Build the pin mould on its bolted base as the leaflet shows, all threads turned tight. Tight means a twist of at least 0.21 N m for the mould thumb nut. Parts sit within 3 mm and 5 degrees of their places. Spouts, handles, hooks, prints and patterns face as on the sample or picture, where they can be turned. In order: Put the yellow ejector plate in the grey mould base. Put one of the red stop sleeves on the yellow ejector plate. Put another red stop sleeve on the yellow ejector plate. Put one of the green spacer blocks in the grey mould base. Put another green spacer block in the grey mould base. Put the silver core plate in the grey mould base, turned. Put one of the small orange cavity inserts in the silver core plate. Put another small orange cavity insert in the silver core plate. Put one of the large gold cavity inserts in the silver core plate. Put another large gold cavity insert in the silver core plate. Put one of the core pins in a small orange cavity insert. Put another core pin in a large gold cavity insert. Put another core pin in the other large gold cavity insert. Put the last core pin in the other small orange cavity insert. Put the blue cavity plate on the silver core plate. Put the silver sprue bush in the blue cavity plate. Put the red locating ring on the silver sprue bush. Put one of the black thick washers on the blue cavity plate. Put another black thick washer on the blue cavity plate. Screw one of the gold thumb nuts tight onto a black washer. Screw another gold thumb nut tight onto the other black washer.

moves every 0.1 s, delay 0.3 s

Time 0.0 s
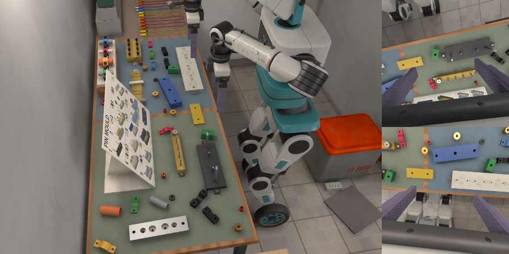C547 R500707562500600500491500600128e528652631 L523709484500600500510500400128e579646434

hold
L500500499
L500500497
L501499494500499501500
L502498490500498501500e509501496
L503498486500498501500e513501495
L503499482500497501500e515503493
L504499479501497502500e518505491
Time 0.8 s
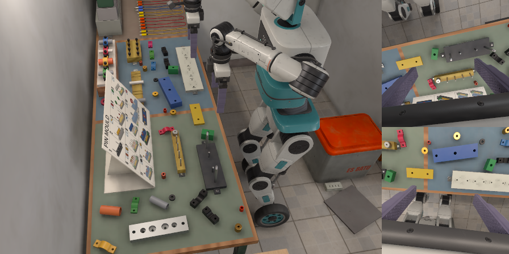C547 R500707562500600500491500600128e528652631 L523709482499600500511501401128e581647432

L506499477501497502500e520507489
L508500476501497502500e522509489
L509502476502497501500e523512488
L510504476503497501500e524515488
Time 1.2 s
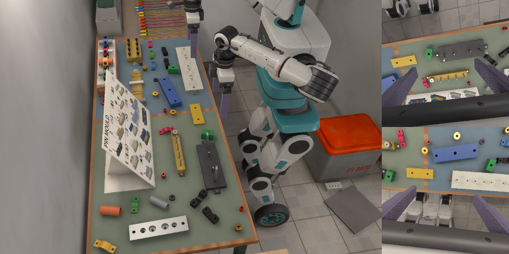C547 R500707562500600500491500600128e528652631 L525708475497600501514502401128e587648430

L512507478504498501500e524518488
L513509481505499501500e523522487
L512512484506500502500e522527487
L511515489506502502500e519530488
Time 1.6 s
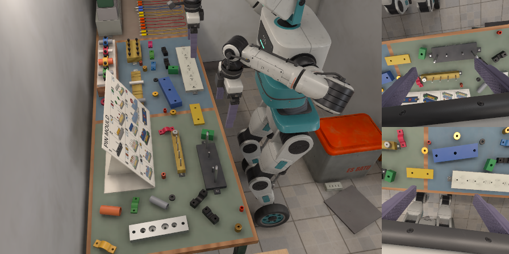C547 R500707562500600500491500600128e528652631 L529709464494600505519506402128e597654424

L510517495507504501500e513531490
L508518500508505501500e508531492
L506519506508508501500e504535492
L504520513508510502500e496536494
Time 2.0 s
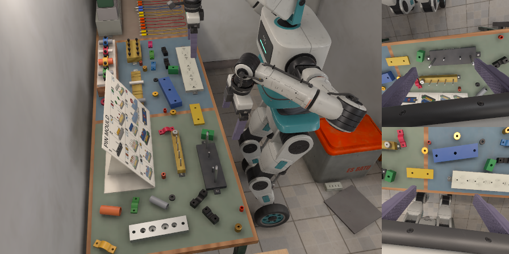C547 R500707562500600500491500600128e528652631 L534715457491599515518516403128e607666418

L501519520507512502500e491536495
L500517525507515502500e486535497
L499517529506517503500e479537499
L497514532505519504500e475529501
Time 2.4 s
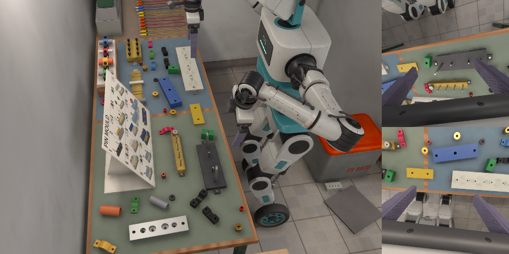C547 R500707562500600500491500600128e528652631 L537723460491595529506529405128e609683414

L497510535504521504500e470522503
L498507537502522504500e466519505
L498506537500522505500e462514508
L499504535499523505500e462507509
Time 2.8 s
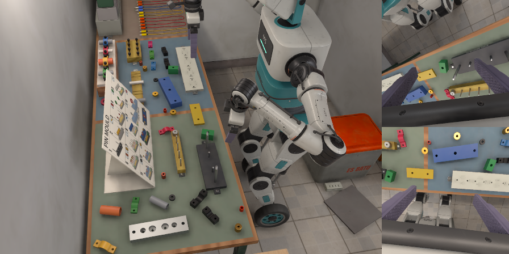C547 R500707562500600500491500600128e528652631 L536730473496592539479537410128e600698414

L501503533498523506500e463504511
L502502530496522506500e464499512
L503502527495522506500e465494513
L503502523494521506500e467488515
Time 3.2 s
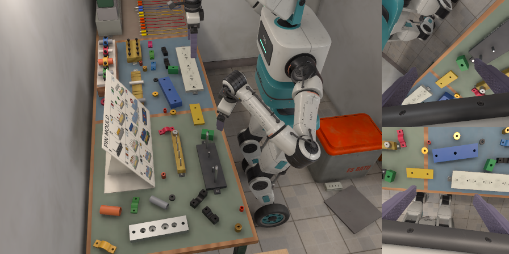C547 R500707562500600500491500600128e528652631 L535733489504592539447535423128e583704417

L504502519493519506500e471487514
L504501515492518505500e473485514
L503501511492517505500e476483515
L502502508492515505500e480483514
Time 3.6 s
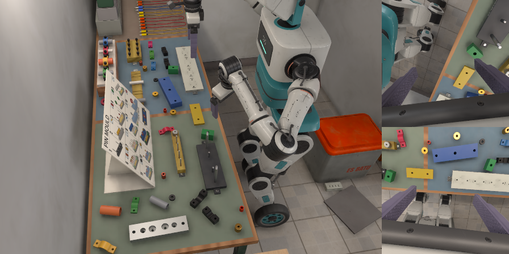C547 R500707562500600500491500600128e528652631 L537734502507595530421523444128e567702423

L502502506492513504500e482483512
L502501504492511504500e485484512
L501501502493510504500e488487511
L500501501494508503500e491489508
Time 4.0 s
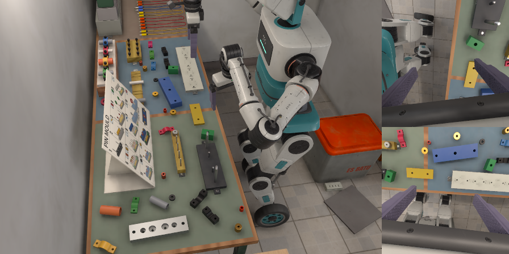C547 R500707562500600500491500600128e528652631 L538735507505599513406509467128e554693431

L500500501496506502500
L500500500497504501500e496492505
L501501500498502500500
L500500500
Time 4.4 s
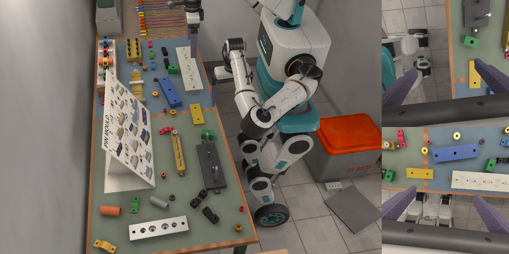C547 R500707562500600500491500600128e528652631 L538735508501600503402502479128e550688434

L500500500500500500500
hold
hold
R498504504 L497504502
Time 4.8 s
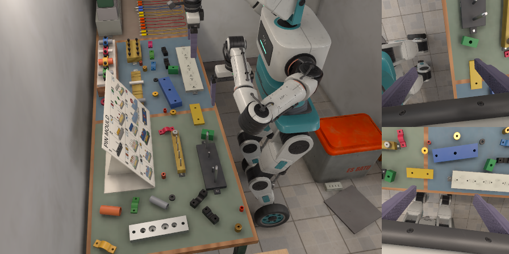C547 R500707562500600500491500600128e528652631 L539736508500600500402500483128e549686436

R496510508 L492508505
R492519515500501500500 L485516511
R489526522500502500500 L479523515
R486533527500502500500 L474529518
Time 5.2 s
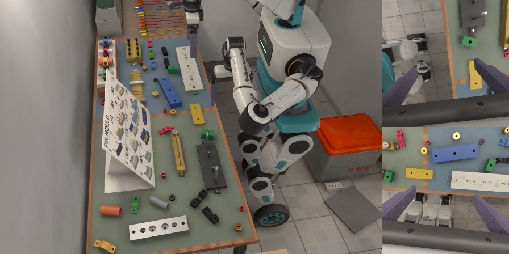C547 R500708564500600500491500600128e528652632 L538737509500600500402500482128e548687436

R484537531500502500500 L471532521500500501460
R484539532500503500500e502518523 L469533522500500501460
R484538532500503500460e503517521 L468534522501500501460
R484538532500502500460e503519520 L469533521
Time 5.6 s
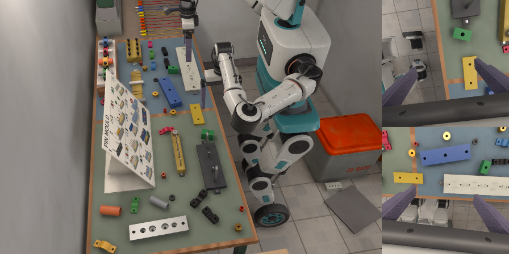C547 R494721574500600500494500600128e528659639 L528748516501600500402501482128e543692442

R484539531500502500460 L471531520500500501460
R484538532500502500460 L475527518500500501460
R484538532500503501460 L480521514501500501471
R484537530501503501460 L487514509
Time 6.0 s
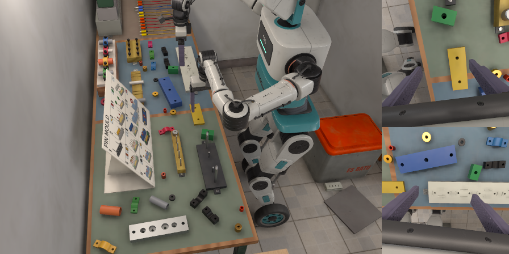C547 R487738588501600500497500600107e529667650 L514763525501600500402501482094e536699452

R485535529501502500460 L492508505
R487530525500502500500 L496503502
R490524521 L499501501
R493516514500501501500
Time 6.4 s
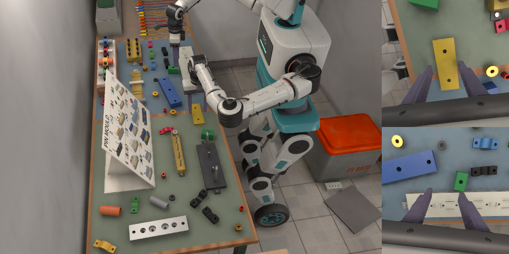C547 R479757603501600500501500600040e530679657 L506771531500600500402500483058e533704460

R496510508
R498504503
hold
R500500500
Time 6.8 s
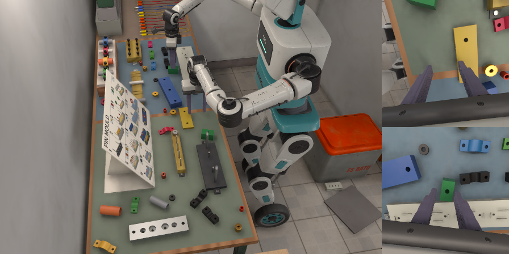C547 R476765610500600500503500600040e531682659 L506772531500600500402500483058e533704460

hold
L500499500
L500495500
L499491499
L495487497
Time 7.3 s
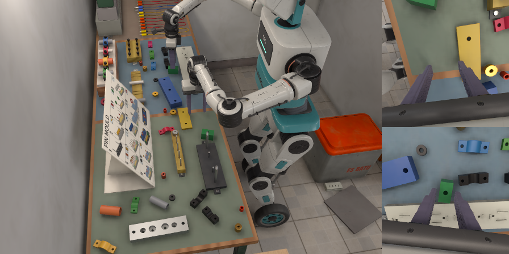C547 R476766611500600500503500600040e531683659 L506771531500600500402500483058e533704460

L489486495
L482496492
L478507490e499497501
Re500496498 L478513490e500502502
